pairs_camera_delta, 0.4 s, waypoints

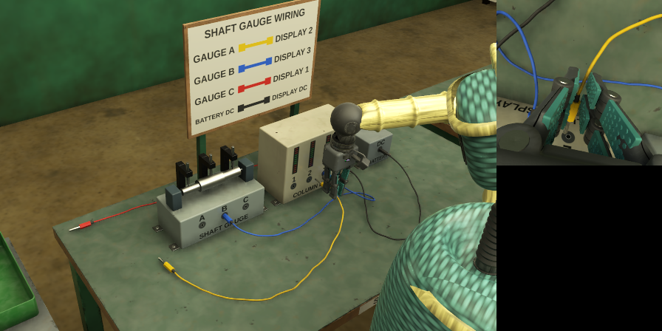R 241 65 1581, -6 80 60, -81 31 -50, 12. Base. Camera 1869, 2 -83 -56

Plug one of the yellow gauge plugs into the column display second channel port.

position x=-8 y=+3 z=+3 rotation rx=+0.4 ry=-0.3 rz=+0.1 grip=-12 | base forward=+0 left=+0 turn_left=+0.1
